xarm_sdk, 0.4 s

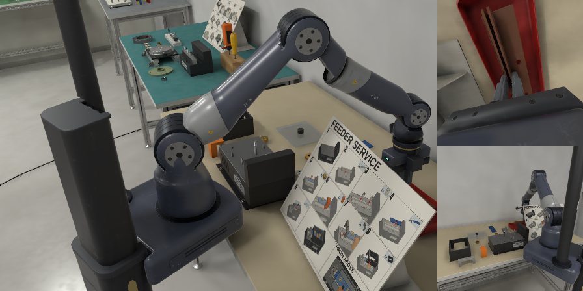R 514 -321 916, 0 0 -100, 92 -38 0, 11. Base. Camera -449 -792 1629, 54 69 -48, 75 -66 -10
arm.set_servo_cartesian([513.7, -321.4, 915.8, -179.8, 0.1, 67.4])
arm.set_gripper_position(86)
base.move(0.0, 0.0, 0.0)

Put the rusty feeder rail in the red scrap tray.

arm.set_servo_cartesian([513.9, -321.1, 893.5, -180.1, -0.1, 67.4])
arm.set_gripper_position(2)
base.move(0.0, 0.1, 0.0)
